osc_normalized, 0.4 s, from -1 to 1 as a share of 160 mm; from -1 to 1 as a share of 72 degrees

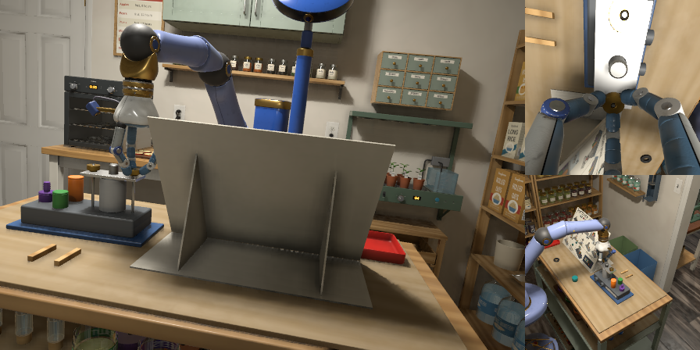R 594 72 157, 0 0 -100, -100 3 0, 20, tips 0 -18 147, 17 9 147, -15 9 146. Base. Camera 1144 658 313, -87 -45 -18, -47 88 11

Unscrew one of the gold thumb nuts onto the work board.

[0.005, -0.005, -0.001, 0.005, 0.002, 0.127, 0.92, 0.000, 0.000, 0.000, 0.000, 0.000, 0.000, 0.000, 0.000, 0.000, 0.000, 0.000, 0.000]
